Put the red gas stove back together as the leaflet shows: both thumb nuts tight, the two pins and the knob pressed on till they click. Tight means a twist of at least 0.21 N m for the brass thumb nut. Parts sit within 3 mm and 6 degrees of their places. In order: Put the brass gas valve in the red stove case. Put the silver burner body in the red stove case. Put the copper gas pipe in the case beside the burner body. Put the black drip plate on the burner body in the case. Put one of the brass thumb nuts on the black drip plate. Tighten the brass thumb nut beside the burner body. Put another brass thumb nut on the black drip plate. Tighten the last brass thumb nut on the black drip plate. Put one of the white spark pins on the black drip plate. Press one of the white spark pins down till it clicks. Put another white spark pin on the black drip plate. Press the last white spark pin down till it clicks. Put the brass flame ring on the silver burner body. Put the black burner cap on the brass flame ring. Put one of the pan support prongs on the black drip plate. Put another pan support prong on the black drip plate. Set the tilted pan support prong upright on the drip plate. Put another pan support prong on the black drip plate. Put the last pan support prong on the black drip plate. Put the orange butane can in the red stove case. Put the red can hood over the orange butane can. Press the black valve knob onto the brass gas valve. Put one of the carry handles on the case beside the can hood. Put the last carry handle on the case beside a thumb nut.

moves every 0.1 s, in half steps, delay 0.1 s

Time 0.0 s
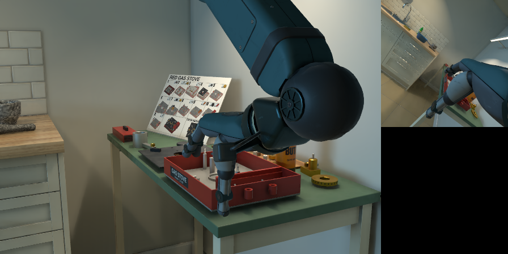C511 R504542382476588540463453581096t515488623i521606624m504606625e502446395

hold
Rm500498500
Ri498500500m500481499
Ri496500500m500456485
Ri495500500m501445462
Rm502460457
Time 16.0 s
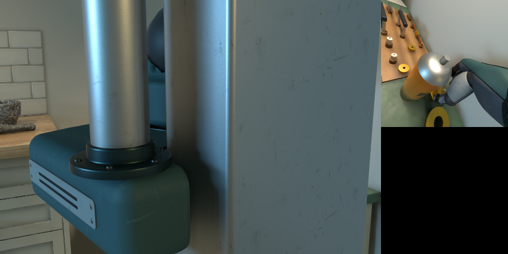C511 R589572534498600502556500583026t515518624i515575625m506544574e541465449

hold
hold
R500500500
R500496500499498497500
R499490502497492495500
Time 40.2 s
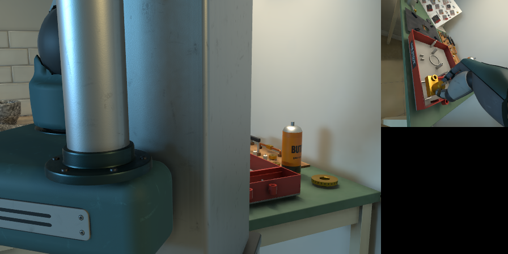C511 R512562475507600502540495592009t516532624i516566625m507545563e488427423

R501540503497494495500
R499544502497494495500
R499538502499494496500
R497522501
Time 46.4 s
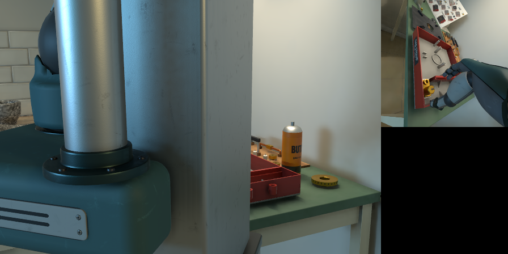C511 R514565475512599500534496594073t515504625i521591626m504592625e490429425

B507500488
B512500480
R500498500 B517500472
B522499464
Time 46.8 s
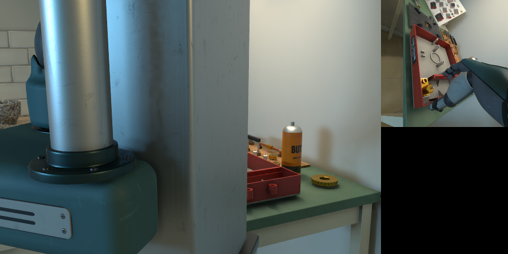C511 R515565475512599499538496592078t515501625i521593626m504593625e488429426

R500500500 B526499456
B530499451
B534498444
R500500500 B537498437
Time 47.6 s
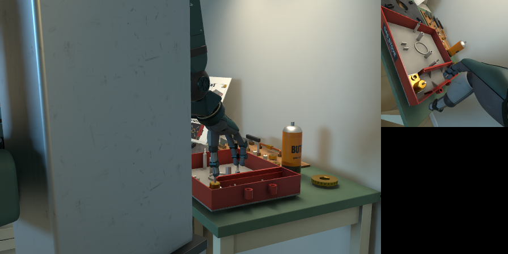C511 R521565471511599495568496574078t515501625i521593626m504593625e479429435

B549496420
B549496419
R500500500 B550496419
B550496419
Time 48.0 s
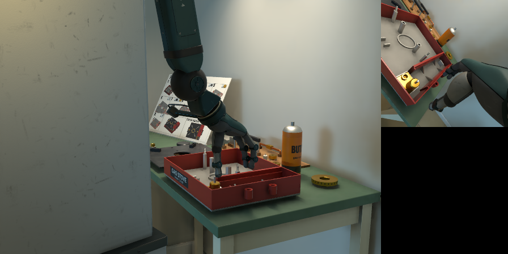C511 R524565467509599493584496554078t515501625i521593626m504593625e475429442

B549496419
B548496421
B546496424
B545496427
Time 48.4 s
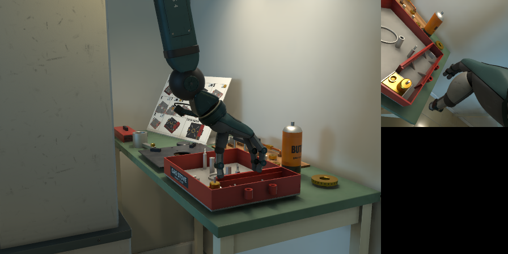C511 R527565462507599491595496532078t515501625i521593626m504593625e473429450

B542497432
B540497437
B536497441
B533498447
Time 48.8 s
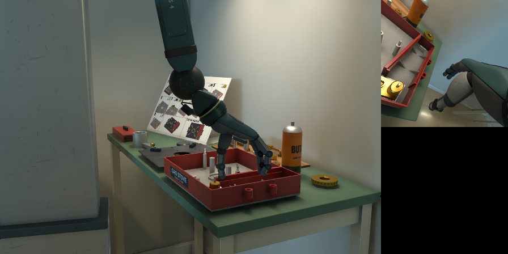C511 R528565458505599490599496511078t515501625i521593626m504593625e472429457

B529498454
B525498460
R500500500 B520498467
B515499475
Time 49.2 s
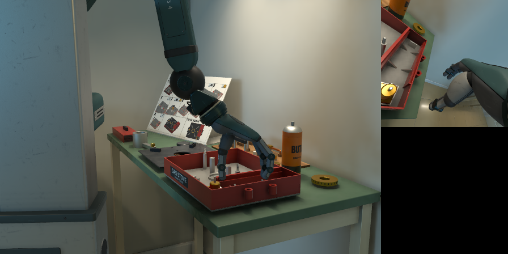C511 R528565455503599489600496497078t515501625i521593626m504593625e473429462

R500500500500500500500 B511499482
B506499489
hold
R500500500
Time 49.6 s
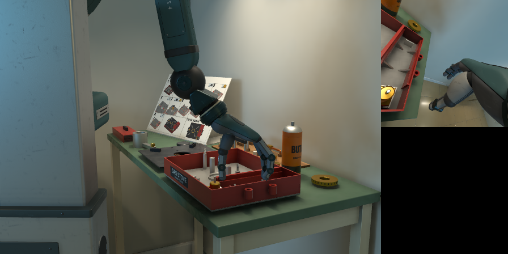C511 R528565455503599489600496493078t515501625i521593626m504593625e473429464

hold
hold
hold
hold
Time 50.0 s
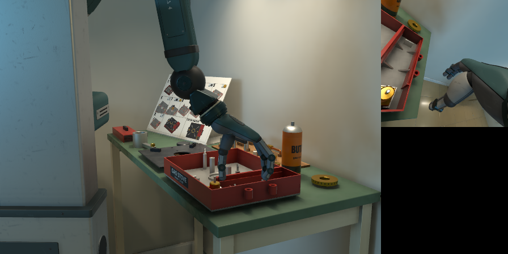C511 R528565455503599489600496493078t515501625i521593626m504593625e473429464

hold
hold
R501482511500496500500 B500500500
R502466528498492499500
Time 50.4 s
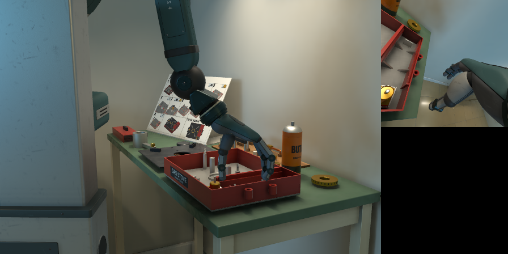C511 R528565455503599489600496493078t515501625i521593626m504593625e473429463

R502474559498482499500
R503490589496472501500
R504498606496466501500
R504500611496464499500
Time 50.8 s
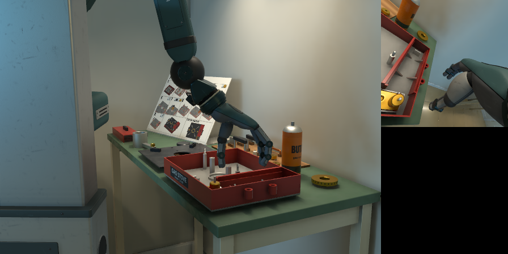C511 R529560469505599487599496510078t515501625i521593626m504593625e469425472

R504500613496464499500
R503502614496464499500
R505502615496466499500
R505500615496466499500
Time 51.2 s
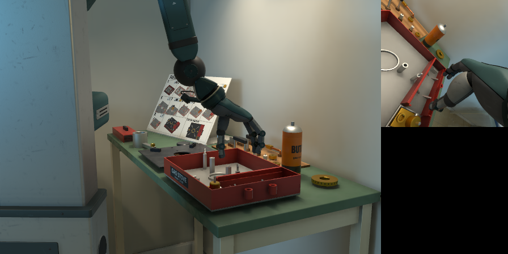C511 R529560492510598485593496536078t515501625i521593626m504593625e470426483

R500500616497466497500
R496500616497468497500
R492500615497468497500
R488500616497468497500
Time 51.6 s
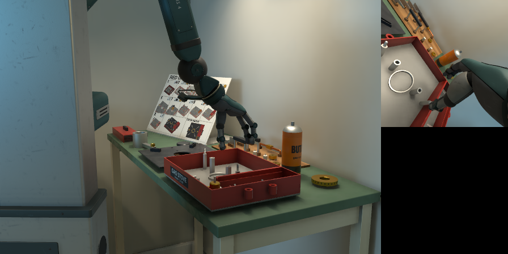C511 R530560515515598485581496558078t515501625i521593626m504593625e469427493

R480500613497468497500
R475502612499470497500
R468500612499470497500
R462500610497468497500
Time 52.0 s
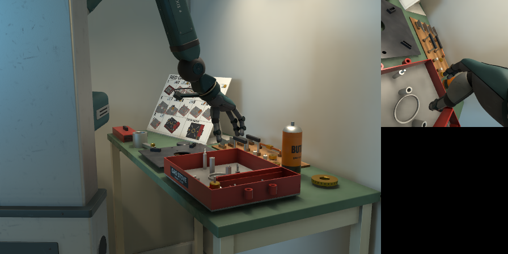C511 R527560536520597486568497573078t515501625i521593626m504593625e467429501

R455500605497470497500
R450500604499470496500
R445502600499470496500
R440502596499470496500
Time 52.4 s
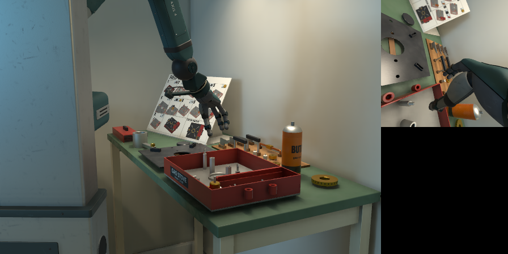C511 R517560560527596489547497588078t515501625i521593626m504593625e462431513

R434500592499472497500
R429500589499472497500
R424500585499472496500
R421500582499472496500
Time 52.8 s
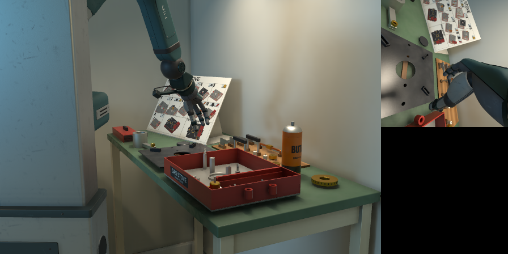C511 R503560579531595494527498596078t515501625i521593626m504593625e456433521

R418500579499472496500
R419500577499472497500
R417502576499474497500
R419500577499474496500
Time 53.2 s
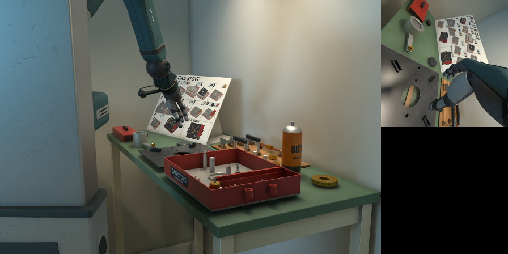C511 R486560596535594499506499600078t515501625i521593626m504593625e448435528

R419500577501474496500
R417500576501476496500
R417500576501476496500
R417500574499476496500
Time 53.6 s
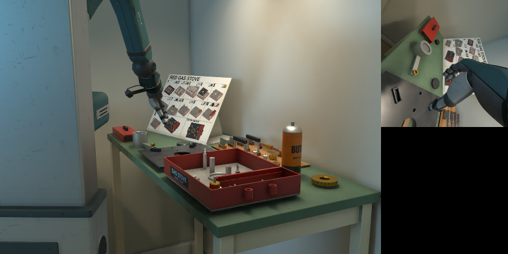C511 R469560612537593506487499599078t515501625i521593626m504593625e440438534

R417500574499476496500
R420504573501478496500
R426516566501482498500
R436532555501484498500
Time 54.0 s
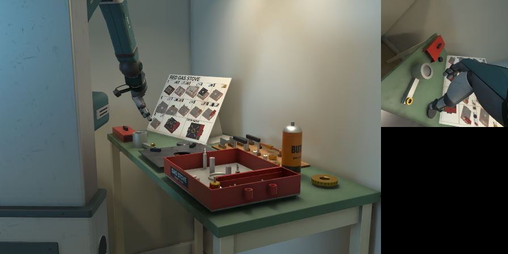C511 R453561628539591512470500595078t515501625i521593626m504593625e433444541

R459542535501490498500
R481542515
R492526504
hold
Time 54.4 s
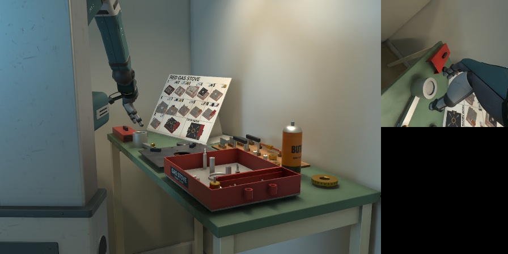C511 R446569635539591514464501593078t515501625i521593626m504593625e431451546

R498500499
hold
R500502500
R504516499
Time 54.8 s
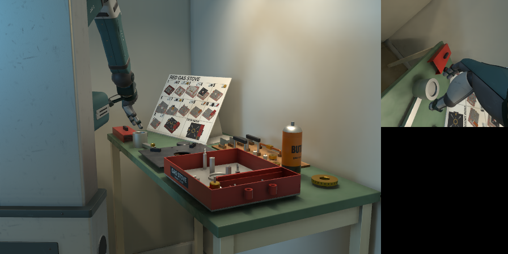C511 R445569635539591515464500593078t515501625i521593626m504593625e431451547

R506530500
R506538500
R504538499
R503534499
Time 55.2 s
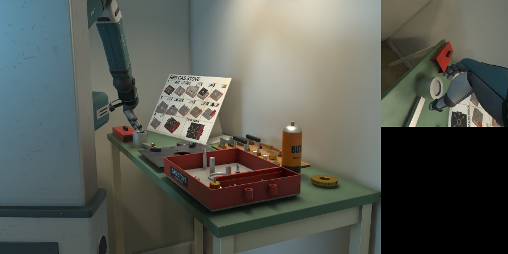C511 R446576635539591514464500593078t515501625i521593626m504593625e432457549

R500526500
R500516500
hold
hold
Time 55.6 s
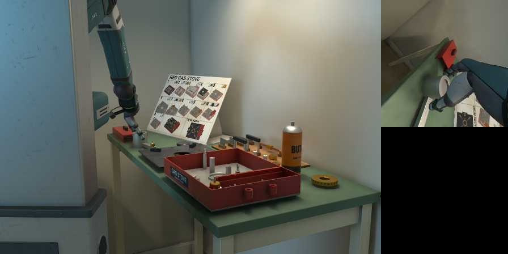C511 R447581635539591514465500593078t515501625i521593626m504593625e432460551

hold
Rt500503500i500497500m500495500
hold
Rm500495500
Rt500503500i500497500m500495500
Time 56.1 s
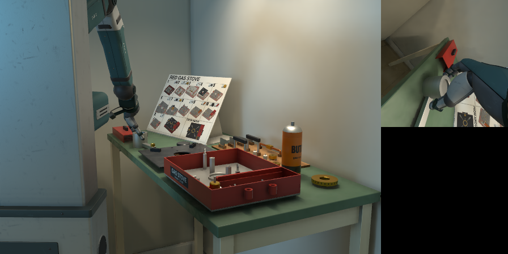C511 R447581635539591515464500593072t515503625i521590626m504589625e432460551

Rm500495500
Ri500497500m500495500
Rt500503500i500497500m500495500
Ri500497500m500495500
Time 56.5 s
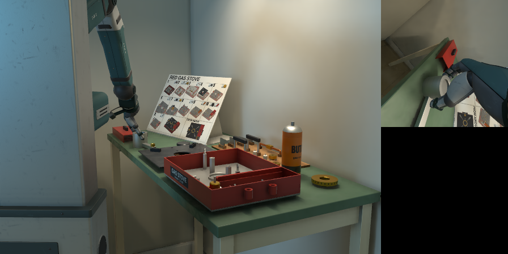C511 R447581635539591515464500593065t515505625i521587626m504584625e432459551

Ri500497500m500501500
Rt500503500i500497500m500502500
Ri500497500
Rt500503500i500496500
Rt500503500i500496500
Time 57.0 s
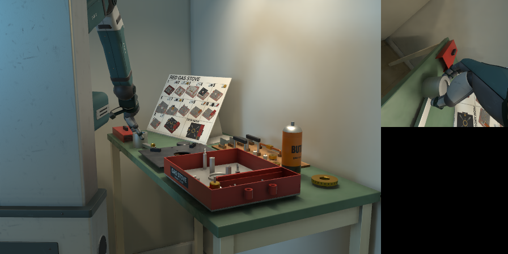C511 R447581635539591515464500593059t515509625i521583626m504583625e432460551

Rt500503500i500496500
Rt500501500i500499500m500499500
Rt500506499i500496499m500497499
Rt501512499i500492499m500495499
Rt501512499
Rt501513499i500490499m500495500
R500500500499504504500t500512499i500491499m500496500
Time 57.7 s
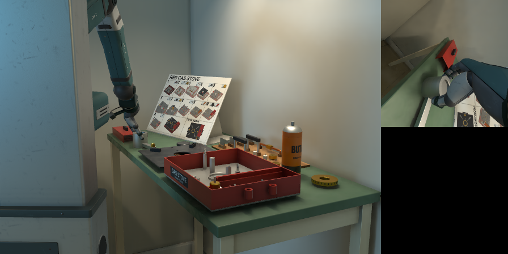C511 R447581635539591515465500593054t515511624i521580625m504581625e432460551

R502500501496512511500t500510499i500492499
R503500503496522520500t501509499i500493499m500497499
R505500504494530525500m500498500
R505498504495536530500t502508500i499494500
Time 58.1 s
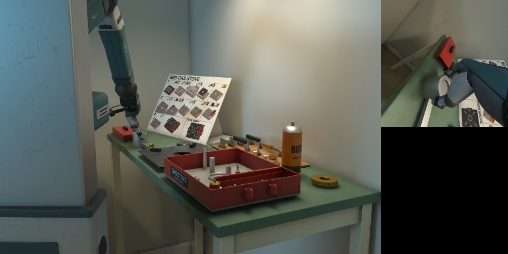C511 R447581635528596506479500598054t514511624i521580625m504580625e433460551

R506498502496538530500
R506498502499540529500
R506498502501540530500t502507500
R506500500503540528500i500494499
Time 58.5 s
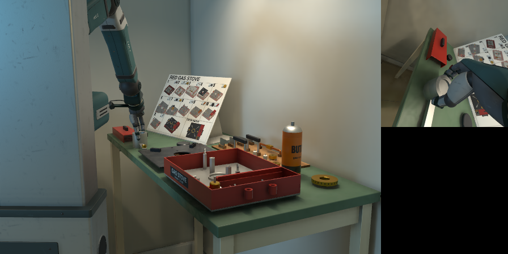C511 R447581635506600499509500600055t515511625i521580626m504580625e435460551

R506500500506540527500
R507500498508540528500
R505500497510540526500
R505498497510534522500
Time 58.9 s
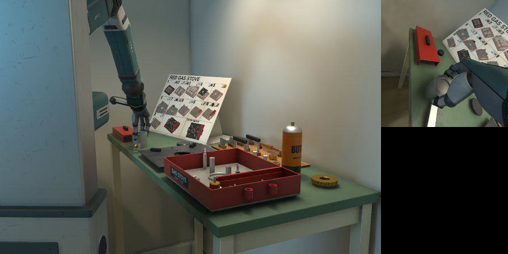C511 R447581635488599504535500594055t515510625i521580625m504580625e436460551

R505498497509524518500
R503500499507516511500
hold
hold
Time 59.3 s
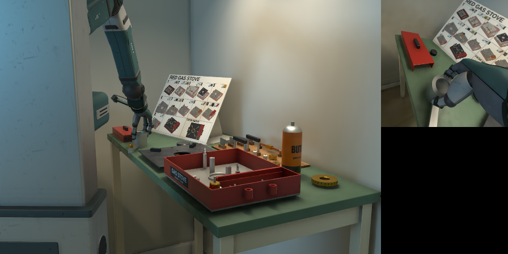C511 R447581635478597513550500587055t516510625i521580625m504580625e437460550

hold
R500484500t501513499i499492499m500497499
R500470500t501521497i499487498m500495498
R500464500t501523497i499485498m500494499
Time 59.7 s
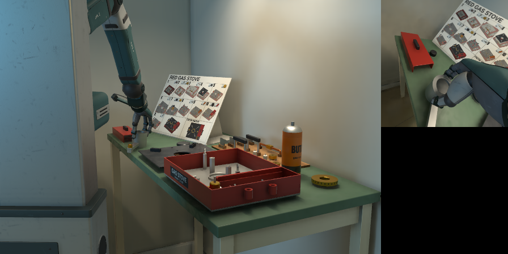C511 R448579635478597513550500587054t516511625i521580625m504580625e437459550

R500468500t501523497i500484498m500493499
R500482500
hold
R500498500
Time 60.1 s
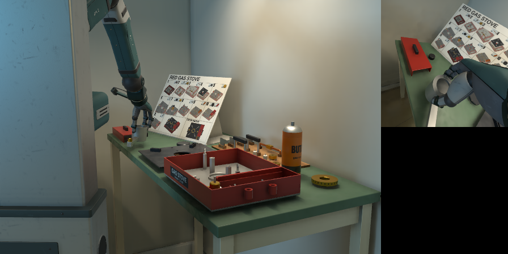C511 R448574635478597513550500587053t515512625i521579625m504579625e437455548

hold
R500494500
R500476500
R501452498
R507426492500502500500
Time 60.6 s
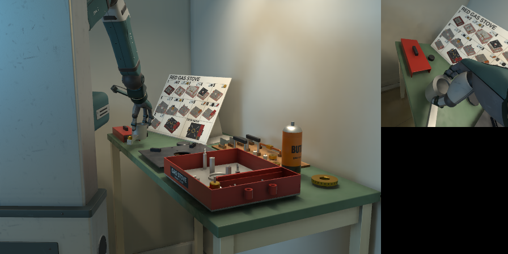C511 R448569635478597513550500587053t515512625i521579625m504579625e436451546

R519414481498504499500
R539426462498508499500
R558448445498512499500
R570472432498514499500
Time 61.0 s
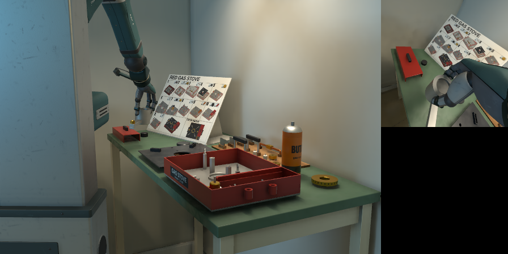C511 R456554627479597514555500584053t515512625i521579625m504579625e438439536

R576490428498516499500
R578498427498518499500
R578500427498518499500
R579500425499518497500
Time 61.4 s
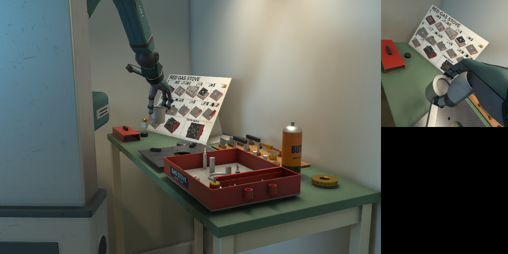C511 R472552612481597516565500576053t515512625i521579625m504579625e444434528

R579500425499518497500
R577500424498518499500
R574498421498520499500
R569498415498520499500
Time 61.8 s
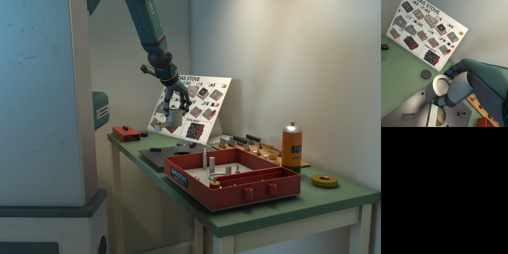C511 R488552596484597518575500566053t515512625i521579625m504579625e450430521

R566500412499520497500
R561500408499520497500
R557500407498520499500
R552498403498520499500
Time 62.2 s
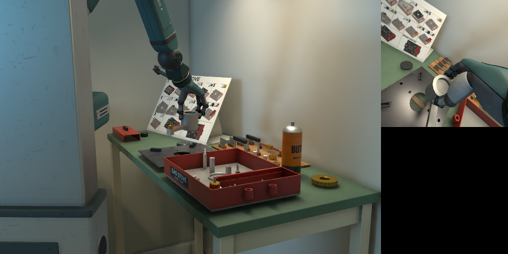C511 R501553577488597519584500554053t515512625i521579625m504579625e455427513

R547498400498520499500
R541500398498520499500
R538500397498522499500
R534500395498522499500
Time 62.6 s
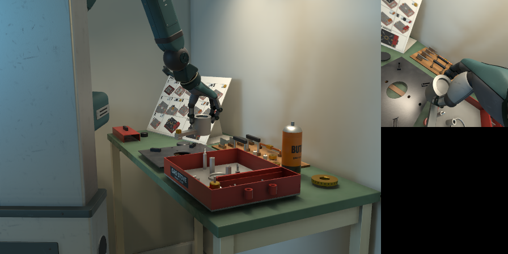C511 R510552556492598520592500540053t515512625i521579625m504579625e458424504

R532500393496522499500
R531498392496522499500
R530502394498524499500
R526520406498522499500
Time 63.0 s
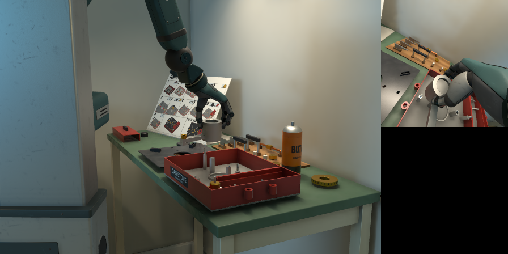C511 R517553534496598520597499523053t515512625i521579625m504579625e459422495

R522538419497520501500
R517544449
R508542475498504499500
R503526490
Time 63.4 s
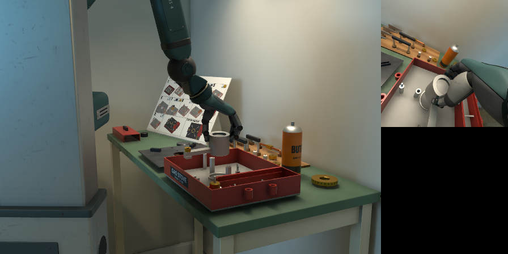C511 R520561523497598520599500514053t515512625i521579625m504579625e468427494

hold
hold
hold
R500520500499502502500
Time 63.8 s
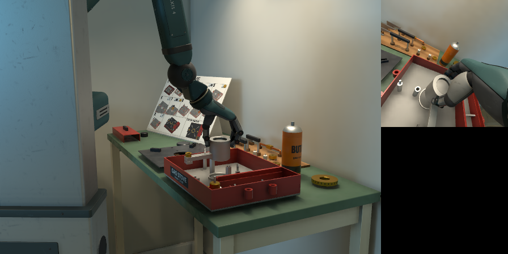C511 R520563522498598520599500514053t515512625i521579625m504579625e469428494

R502540501501502503500t503523496i499484497m501493498
R503546499501502503500
R503538499
R500522500
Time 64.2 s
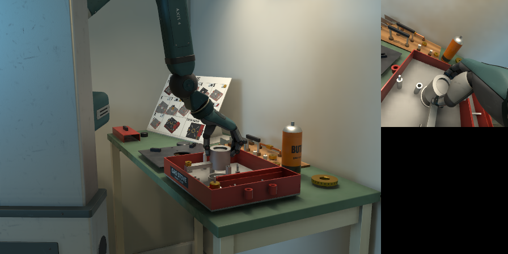C511 R521571522496598520599501513053t516511624i521579625m504579625e476434497

hold
hold
hold
R500512500
R500524500497498501500t501523497i499485498
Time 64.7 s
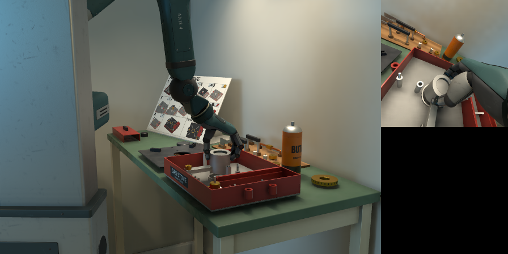C511 R520572522496598520599501513053t516511624i521579625m504579625e477435497

R500526500
R500522500
R500512500
R498504499
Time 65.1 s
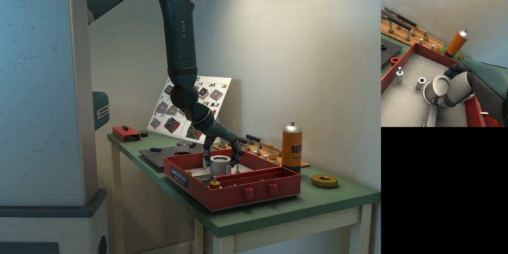C511 R521578522496598519599502514053t517511625i521579625m504578624e481440499

R498504499
Rt499523496m501494499
R498504499t499518498i499488499m501496500
Rt500506500i500496500m500498500
Rt500499500i500501500m500501500
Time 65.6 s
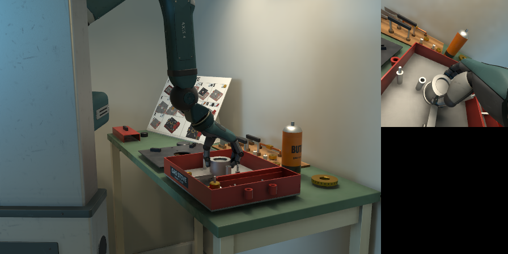C511 R520578522496598519599501514053t517511625i521579626m505579625e481440499

Rt500497500i500503500m500503500
Rt500495500i500505500m500505500
Rt499492500i500510500m500510500
Rt499495500i500507500m500508501
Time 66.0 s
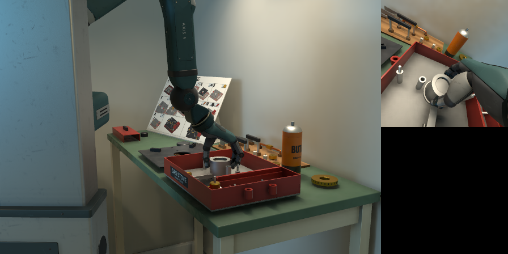C511 R520579522496598519599502514062t517507625i521584626m504583625e481440499

Rt499499500
hold
hold
R500496500
R501482496499498497500
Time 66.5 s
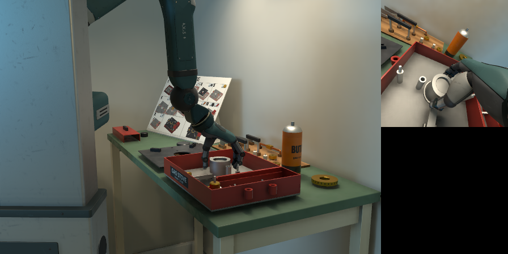C511 R520578522496598519599502514071t516504625i521590626m504590626e481440499

R500466494
R501460492t499500500
R501464492500502500500
R501480496
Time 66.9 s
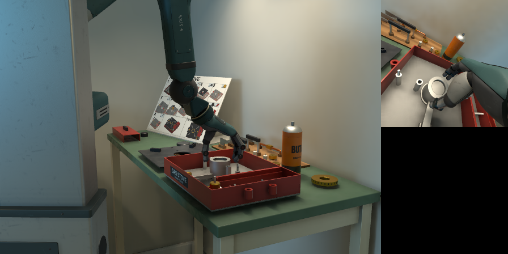C511 R521571521497598518599501514071t515504625i521590626m504590626e476434496

R501494498
hold
R500500500
hold
